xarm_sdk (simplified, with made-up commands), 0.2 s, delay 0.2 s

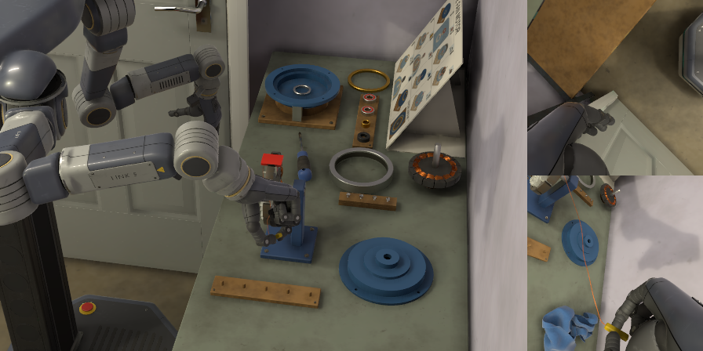R 562 -393 1113, 35 -32 -88, 55 83 -9, 0, tips 19 36 106, 19 53 108, 7 46 62, -10 43 56, -22 41 51. L 188 422 743, -71 19 -68, -69 1 73, 96, tips 15 12 123, 21 -106 124, 4 -106 125, -12 -107 122, -28 -104 102. Base. Camera 719 -1451 2082, -14 78 -61, 99 17 0
right.set_servo_cartesian([561.9, -393.3, 1112.7, -174.4, 27.8, 149.4])
right.set_gripper_position(0)
right.move_thumb(19.5, 36.3, 105.7)
right.move_index(18.8, 53.4, 108.4)
right.move_middle(6.6, 45.6, 62.3)
right.move_ring(-10.5, 42.7, 55.9)
right.move_little(-22.2, 41.4, 51.1)
left.set_servo_cartesian([187.9, 422.4, 742.7, 133.0, 7.2, -98.1])
left.set_gripper_position(850)
left.move_thumb(15.1, 12.0, 123.1)
left.move_index(21.1, -105.7, 124.2)
left.move_middle(4.0, -106.2, 125.3)
left.move_ring(-12.5, -106.9, 121.5)
left.move_little(-28.1, -104.4, 102.2)
base.move(0.0, 0.0, 0.0)

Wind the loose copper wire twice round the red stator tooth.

right.set_servo_cartesian([599.3, -338.1, 1210.6, -178.9, 32.1, 149.1])
right.set_gripper_position(2)
right.move_thumb(19.0, 41.1, 104.0)
right.move_index(20.2, 47.8, 105.3)
right.move_ring(-10.8, 43.1, 56.3)
right.move_little(-21.6, 41.1, 51.0)
left.set_servo_cartesian([188.4, 422.1, 742.9, 133.0, 7.1, -98.1])
